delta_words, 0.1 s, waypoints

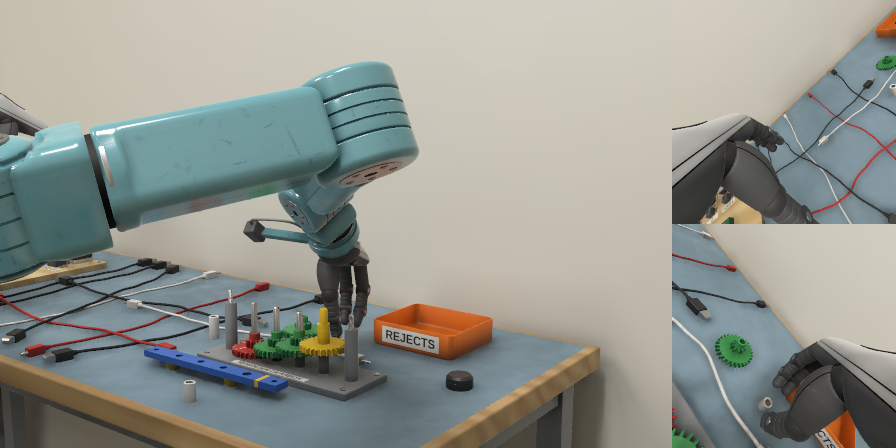R 9 335 1155, 3 100 7, 40 -7 91, 31, tips 15 21 124, 24 66 125, 6 67 125. L -449 169 1288, 0 100 0, -62 0 -78, 96, tips 15 12 123, 21 -106 124, 4 -106 125. Base. Camera 375, 0 17 98, 100 1 0

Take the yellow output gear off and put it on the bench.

R left 5 up 29 near 20 ccw 1 close 6t500506500i500500500m500501500 L right 0 B500500500
